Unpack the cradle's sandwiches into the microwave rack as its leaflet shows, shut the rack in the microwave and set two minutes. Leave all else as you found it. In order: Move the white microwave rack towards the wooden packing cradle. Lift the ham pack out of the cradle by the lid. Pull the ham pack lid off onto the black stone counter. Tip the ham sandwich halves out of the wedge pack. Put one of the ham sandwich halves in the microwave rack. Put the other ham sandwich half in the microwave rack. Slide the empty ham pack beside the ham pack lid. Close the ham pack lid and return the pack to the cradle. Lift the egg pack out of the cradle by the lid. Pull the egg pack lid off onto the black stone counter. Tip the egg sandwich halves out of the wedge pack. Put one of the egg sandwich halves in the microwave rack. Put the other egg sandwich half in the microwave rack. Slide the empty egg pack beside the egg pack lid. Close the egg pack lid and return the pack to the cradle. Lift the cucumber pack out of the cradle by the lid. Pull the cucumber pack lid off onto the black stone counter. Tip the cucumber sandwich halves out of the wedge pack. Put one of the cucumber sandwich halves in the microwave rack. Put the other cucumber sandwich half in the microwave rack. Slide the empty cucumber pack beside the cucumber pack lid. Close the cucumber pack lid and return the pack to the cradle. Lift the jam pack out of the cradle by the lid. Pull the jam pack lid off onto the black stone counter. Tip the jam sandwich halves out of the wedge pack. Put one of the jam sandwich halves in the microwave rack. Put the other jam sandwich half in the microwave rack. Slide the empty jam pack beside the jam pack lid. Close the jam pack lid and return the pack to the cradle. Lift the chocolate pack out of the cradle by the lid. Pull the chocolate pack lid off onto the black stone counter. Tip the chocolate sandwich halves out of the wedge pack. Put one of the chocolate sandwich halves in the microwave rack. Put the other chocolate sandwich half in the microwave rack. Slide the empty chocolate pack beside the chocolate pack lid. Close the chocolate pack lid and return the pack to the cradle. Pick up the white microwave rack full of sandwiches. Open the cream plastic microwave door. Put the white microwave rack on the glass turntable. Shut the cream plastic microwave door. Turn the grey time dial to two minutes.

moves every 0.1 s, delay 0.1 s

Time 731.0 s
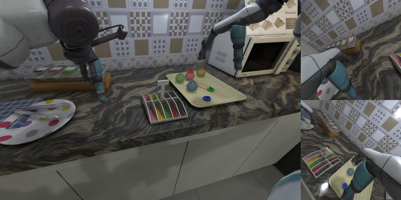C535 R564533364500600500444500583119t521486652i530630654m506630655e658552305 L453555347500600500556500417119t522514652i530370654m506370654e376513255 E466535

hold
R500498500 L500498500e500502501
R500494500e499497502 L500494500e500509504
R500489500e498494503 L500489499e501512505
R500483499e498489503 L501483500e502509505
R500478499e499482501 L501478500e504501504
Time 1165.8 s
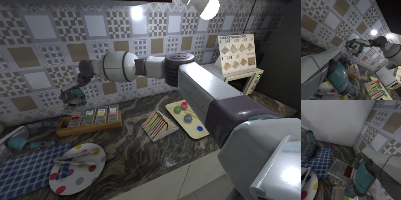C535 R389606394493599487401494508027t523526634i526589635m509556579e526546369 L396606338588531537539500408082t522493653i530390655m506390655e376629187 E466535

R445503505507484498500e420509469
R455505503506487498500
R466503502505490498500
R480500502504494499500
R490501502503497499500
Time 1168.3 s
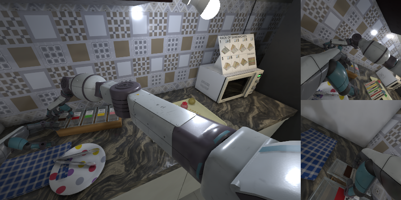C535 R362635396500600497402500481027t525525634i526589635m509556579e480565347 L396606337588531537539500408082t522493653i530390655m506390655e376629187 E466535

hold
hold
hold
Rt502517495i502484494 L502492502
R500501501t500506499i500494499 L505481502
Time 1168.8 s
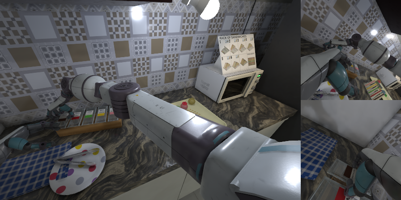C535 R361635396500600497402500481027t525526634i526589635m509556579e479565346 L396606338588531537539500408082t522493653i530390655m506390655e376629187 E466535

R500491501t500499500i500500501 L508468504
R501479501i500501500 L509463505
R504465500t500499500 L509467504
R509458498t500498500i500503499m500499503e524476519 L506478502
R518457495i499503501m500500507e536473526 L504489500
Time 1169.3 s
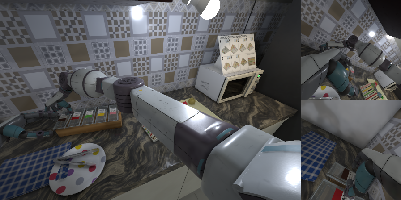C535 R362626396500600498402500481028t524524634i525590635m509556579e482561349 L400591339588531537539500408082t522493653i530390655m506390655e372625191 E466535

R526455493i499503501m500500507e545472529 L502493500
R533458491m500500507e551474528
R537458491m500499506e551474524 L501499501
R538459491m500499506e549475520
R536459491e544476515
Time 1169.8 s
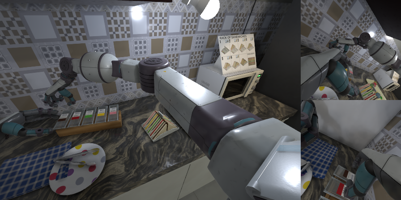C535 R377604392500600499402500481031t524523634i524593636m509555589e505548363 L400588340588531537539500408082t522493653i530390655m506390655e371624192 E466535

R529468492e534482510
R520477494m500500501
R511488496
R505494499
R502497501
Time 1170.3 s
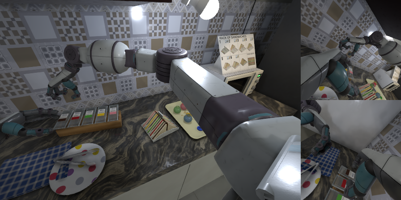C535 R388592389500600498402499481031t524523634i524593636m509555592e521539368 L400588340588531537539500408082t522493653i530390655m506390655e371623192 E466535

R501499500
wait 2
B500500499
B497496496
B491490490
B483482483
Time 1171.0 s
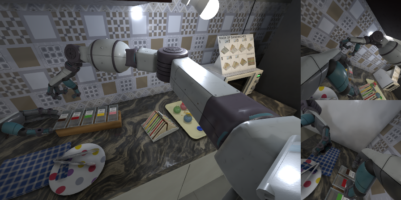C535 R389591389500600497402500481031t524523634i524593636m509555593e523539368 L401588340588531537539500408082t522493653i530390655m506390655e371623192 E466535

B477476476
B472470471
B468467467
B467466466
B468467467
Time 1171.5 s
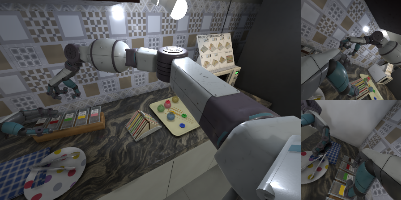C535 R389591389500600497402500481031t524523634i524593636m509555593e522539368 L400588340588531537538500408082t522493653i530390655m506390655e371623192 E466535

B470469469
B474473473
B479478478
B486485485
B493492492
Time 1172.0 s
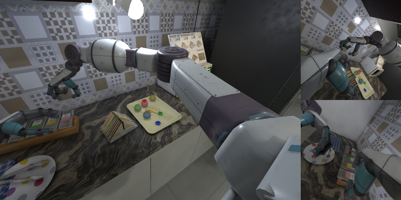C535 R389591389500600497402499481031t524523634i524593636m509555593e521539368 L400588340588531537539500408082t522493653i530390655m506390655e369623193 E466535

hold
hold
hold
hold
hold
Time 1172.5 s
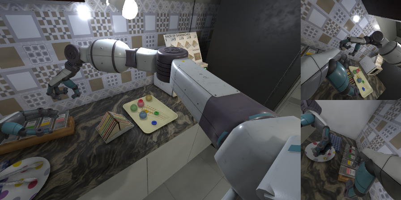C535 R389592389500600497402500481031t524523634i524593636m509555593e523539368 L401588340588531537539500408082t522493653i530390655m506390655e372623192 E466535

hold
hold
hold
hold
hold
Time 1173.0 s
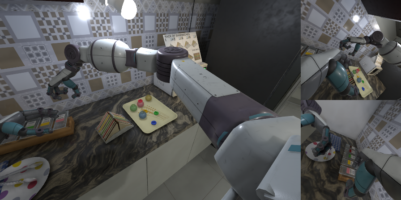C535 R389591389500600497402500481031t524523634i524593636m509555593e522539368 L400588340588531537539500408082t522493653i530390655m506390655e371623192 E466535

R501502500e500506501 L501502500
R500513500499500500500e499531505 L501511500499500500500e500509500
R500526500498500499500e498559509 L500523501498500499500e500520500
R500536501e497574511 L499531502e499529500
R499532502e497572509 L498529502500500499500e498530500
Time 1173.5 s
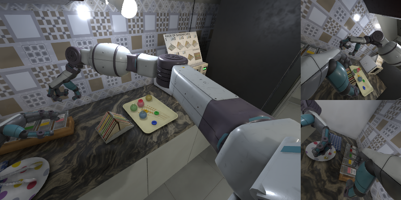C535 R390594387501600496402500481031t524523634i524593636m509555593e522548368 L402591338588531536539498408082t522493653i530390655m506390655e372625191 E466535

R499523501e496561506 L499523500e497528500
R500518498e495551505 L501520498e496526501
R500515498e495543505 L502516498e495525502
R500516499e494542504 L501518499e495525502
R500517500e493543503 L499518501501500500500e495525503
